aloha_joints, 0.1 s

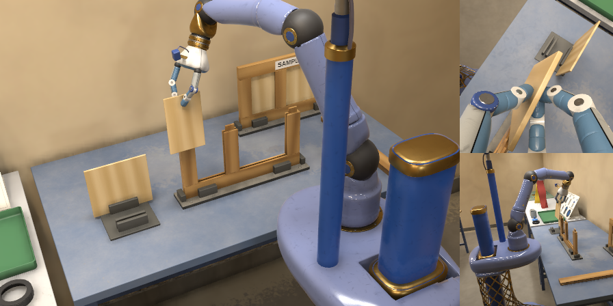R joints -27 22 -7 79 34 84 12, 457 295 349, -22 47 -85, 97 10 -20, 2, tips 0 -12 146, 5 5 146, -6 5 145. Torso joints 592. Base. Camera -905 756 1106, 77 -33 -55, -43 -90 -5
[-0.465, 0.393, -0.129, 1.372, 0.597, 1.464, 0.208, 0.01, 0.000, -0.012, 0.146, 0.005, 0.005, 0.146, -0.006, 0.005, 0.145, 0.592, 0.000, 0.000, 0.000]

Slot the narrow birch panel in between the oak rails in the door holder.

[-0.429, 0.287, -0.165, 1.419, 0.537, 1.448, 0.177, 0.00, 0.000, 0.001, 0.140, -0.009, -0.005, 0.135, 0.007, -0.005, 0.136, 0.592, 0.000, 0.000, 0.000]
